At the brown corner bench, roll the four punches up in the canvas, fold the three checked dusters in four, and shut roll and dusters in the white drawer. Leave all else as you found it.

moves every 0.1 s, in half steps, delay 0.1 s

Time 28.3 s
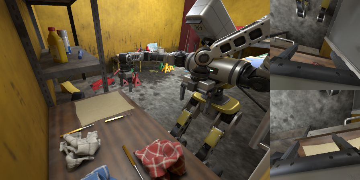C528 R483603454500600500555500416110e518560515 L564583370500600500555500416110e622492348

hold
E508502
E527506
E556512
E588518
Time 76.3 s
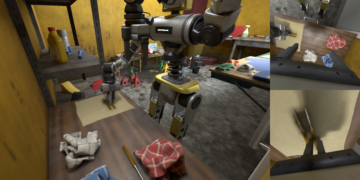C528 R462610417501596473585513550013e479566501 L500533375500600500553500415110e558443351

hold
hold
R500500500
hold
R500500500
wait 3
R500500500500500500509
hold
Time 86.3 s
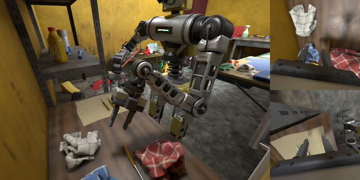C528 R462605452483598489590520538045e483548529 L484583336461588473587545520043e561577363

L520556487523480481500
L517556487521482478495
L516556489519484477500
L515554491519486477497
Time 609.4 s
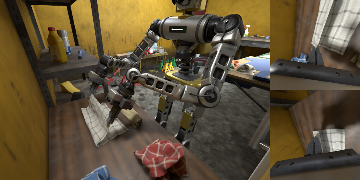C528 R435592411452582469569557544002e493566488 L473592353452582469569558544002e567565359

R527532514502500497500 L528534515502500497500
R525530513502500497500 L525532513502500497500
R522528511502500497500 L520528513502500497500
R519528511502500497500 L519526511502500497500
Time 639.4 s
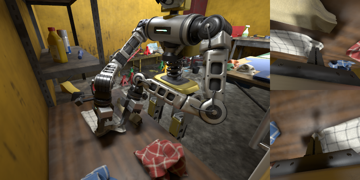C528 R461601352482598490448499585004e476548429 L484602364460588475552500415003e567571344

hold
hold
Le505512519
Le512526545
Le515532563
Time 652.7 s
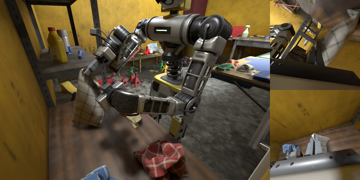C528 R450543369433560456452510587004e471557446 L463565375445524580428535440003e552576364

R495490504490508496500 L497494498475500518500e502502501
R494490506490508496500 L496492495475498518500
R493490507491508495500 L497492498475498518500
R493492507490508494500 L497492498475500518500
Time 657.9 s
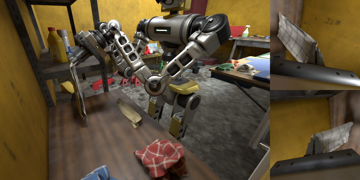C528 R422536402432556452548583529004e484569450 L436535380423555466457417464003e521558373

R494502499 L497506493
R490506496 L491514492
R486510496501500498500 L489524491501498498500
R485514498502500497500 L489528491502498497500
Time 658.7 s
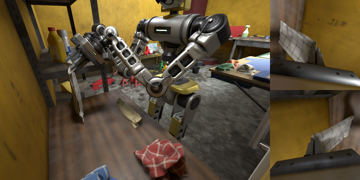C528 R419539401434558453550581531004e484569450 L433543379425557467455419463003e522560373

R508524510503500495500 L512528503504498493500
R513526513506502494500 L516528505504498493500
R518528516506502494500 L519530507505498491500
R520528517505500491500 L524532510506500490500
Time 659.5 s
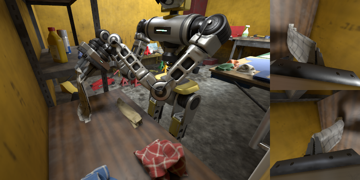C528 R426551406440568458558573536004e490574455 L441555384431566472447427458003e528565376

R529534522505500491500e529514513 L533538515506500490500
R529534522507500493500 L531536514506498490500
R527534521508500491500 L531538514505498491500
R527534521506500490500 L530536516505500491500
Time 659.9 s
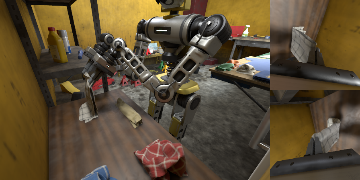C528 R433558410445573460562568539004e496577458 L447562389435572475442432455003e533569378

R527534521505500491500 L528536515505500489500e520512498
R527534521507502493500 L529538513505498489500e515508488
R527536521507502493500 L531538514506498490500e518510490
R528536519505500491500 L529538513506500490500
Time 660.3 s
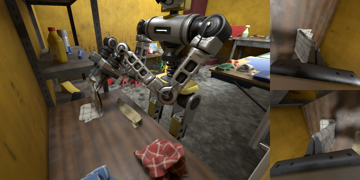C528 R439566414450578463566562542004e502579462 L453570393439577478438437453003e537572377

R527534521505500491500 L530536516504500490500
R525534520507500493500 L528536515504500490500e519510495
R521528515506500494500 L524530510505498491500e514506492
R514520511503500495500 L517522506504498493500
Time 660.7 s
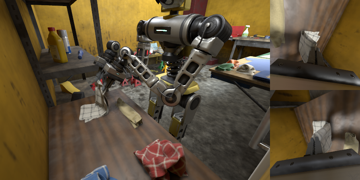C528 R445573418454582466570557544004e508581467 L459577397444581481434443452003e541574377

R506510509 L511514502
hold
hold
R499500502 L502502497
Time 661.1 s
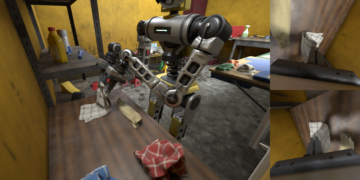C528 R447576420456584467571555545004e511582469 L461580398446582483433445450003e543575377

L500502496
R492504498504500498500 L495506492500498496500
R484508492505500496500 L487510487504500493500
R472514488506502494500 L478514482505500491500
R467520485508502491500 L473518479505500489500
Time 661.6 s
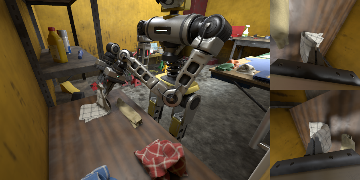C528 R444578418459586469572551546004e507581467 L458581396449584485430449450003e541574377

R466522484509500489500 L472520476506500487500
R467524485506500490500e472490473 L474524477506500487500
R467526485506500490500 L474526477507498488500
R467528485508500491500 L474526477507498488500
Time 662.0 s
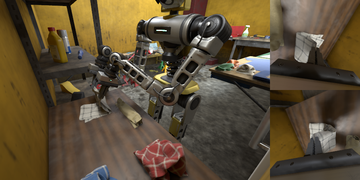C528 R438582414465590473576544548004e502579463 L453585393455589489426456448003e537572376

R468530487508502491500 L474528477506500490500
R468534487508502491500 L476532478505500489500
R471534487508500491500 L478532479505500489500
R471534489508500491500 L480532479507498488500
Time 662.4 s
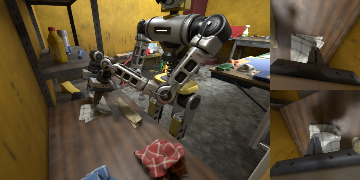C528 R431590410473594478579534551004e495577458 L446592388463593494423465447003e532568375

R475534492507500493500 L481530481506498490500
R478532494507502493500 L484528483506500490500
R482530496507502493500 L488526485505500491500
R482526496506500494500 L489526484502500492500
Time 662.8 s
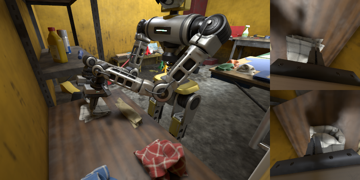C528 R427596408479596482581528552004e492575456 L443598386468595498421472446003e529566375

R482526498506500494500 L489524484502500492500
R482526498506500494500 L491524488505498491500
R484526500506502494500 L491524488504498493500
R486524501505502496500 L494522487502500492500
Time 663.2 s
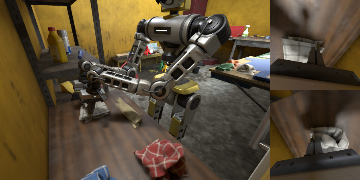C528 R424602406484597485582522553004e488573455 L440603384473596501419478445003e525563375

R487524502507500497500 L496520488502500492500
R489522503508500495500 L497520489502498492500
R491518504 L499516490504498493500
R494514506504500498500 L500510493
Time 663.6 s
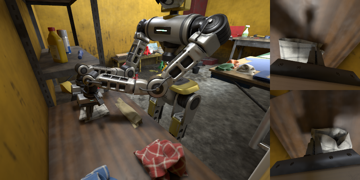C528 R423606405488598487583517553004e486571453 L438607383477597504418483445003e523560375

L504506493
L504504493
L504504493
R494502506504502500500
hold
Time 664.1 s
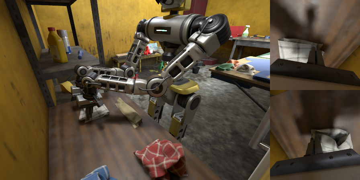C528 R423607405489599488583516554004e485571453 L438608383478597505418484445003e522560375

R496502507
hold
R494502506
R490502505 L501504494
R486504503
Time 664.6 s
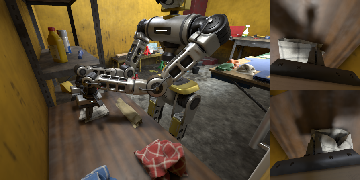C528 R422607405489599488583516553004e485570452 L438608383478597505418484445003e522560375

R485504502 L501504494
R483504501 L500504493
R483504501
R485502502
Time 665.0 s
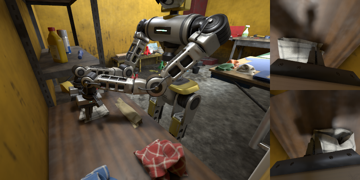C528 R420608404489599489583515554004e483569451 L437608383478597505418484445003e521559375

R488502504 L502502492
R490502505
hold
hold
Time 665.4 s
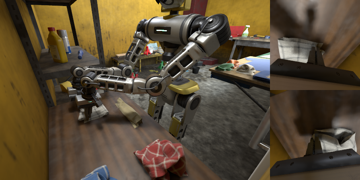C528 R419608403489599488583515554004e482568451 L436608383477597505418484445003e521558375

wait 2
R491502506502500501510 L505504491499500495510
R490500505 L504504490
R490500505503502502500 L502502489
R498500496502500501507 L497498498500500500507
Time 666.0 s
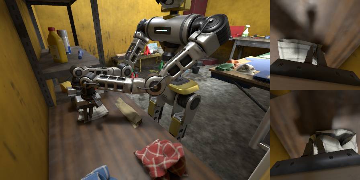C528 R417608403489599489583515554014e481568451 L437608382480598504418485445013e520557374

R498500496 L497498498
R495500497
L498500499
hold
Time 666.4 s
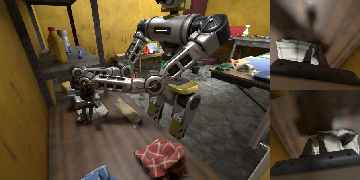C528 R417608403489599489583515554021e480567450 L436608382480598504418485445020e520557374

hold
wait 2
R498496496499500502500 L495496497499500502500
R494490491 L490490496499500506500
R493482489497500501500 L487484494496498510500
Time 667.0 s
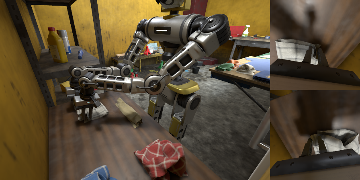C528 R416607402488599489583516554021e480567450 L435607381478598504418484445020e519557374

R496480491497500501500e500494488 L489480491494498510503
R501476494496500502500 L494476494495496511500
R509474501497500505495 L502474497500492512500
R520474510497500505500 L511472493503488511500
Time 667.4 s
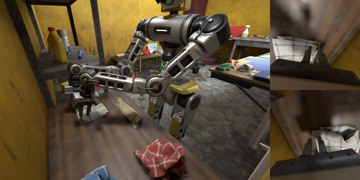C528 R415602401486598487583519553021e480566448 L434603380470595500421476444023e521558373

R528474515498500503497 L522468488504486509500
R538470523498500503500 L532468487504486509500
R546470528498500503500 L535468484504488509500
R543476526498500503500 L534472486503490507500
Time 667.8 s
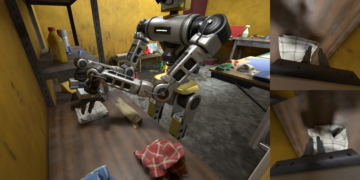C528 R423596405483597485582523553012e485570452 L439596377463593499429471435023e527564372

R532484520 L528478489502492504500
R518492513500500500500 L515490495
R506498506500500500503
R500500500
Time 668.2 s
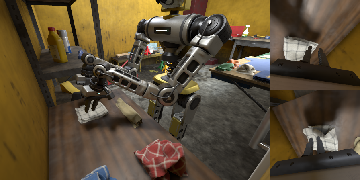C528 R428593409481597484582525552012e490574455 L444592375460592499433470432023e533568370

R498500499500500500496
R500500500
hold
hold
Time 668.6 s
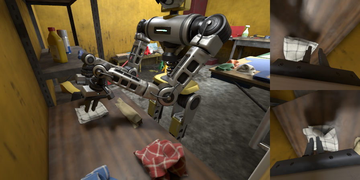C528 R428593409481597484582525552009e490574455 L444592375461592499433470432023e532568370

hold
R505506499
R511512497500500500491
R515518498
R517522499
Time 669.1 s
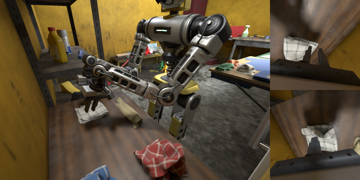C528 R430595408481597484582525552000e491574456 L444592375461592499433470432023e532568370

R517522503501500498500
R515520507
R513520510501500498500
R512518512502500497500
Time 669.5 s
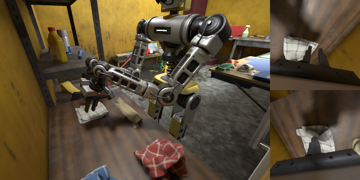C528 R434600410482597484582523553000e496577458 L444592375461592499433470432023e532568370

R511518513e514504504
R509518512501500498500
R508516510501500498500
R509516512502500497500 L500500500
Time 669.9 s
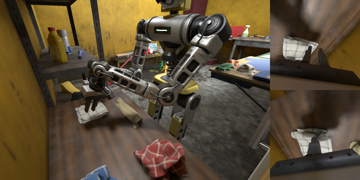C528 R436603412484598485582522553000e498577459 L444592375460592499433470432023e532568370

R509514512502500497500
R508514510
R506516509502500497500
R506514509
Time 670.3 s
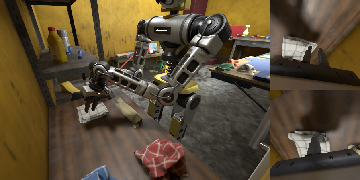C528 R438607414486598487583519553000e500578461 L444592375461592499433470432023e532568370

R505510508501500498500
R503508507501500498500
hold
R502502501
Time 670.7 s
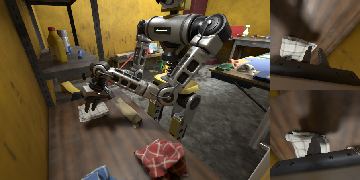C528 R438609416487598487583517553000e500579462 L444592375460592499433470432023e532568370

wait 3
R500502500
hold
R500502500
R498504499
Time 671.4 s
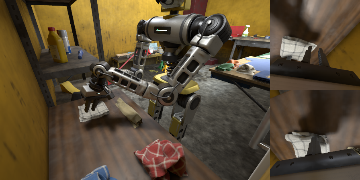C528 R439609416488598487583517553000e501579462 L444592375461592499433470432023e532568370

hold
hold
R500502500
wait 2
R502502501
R505502503
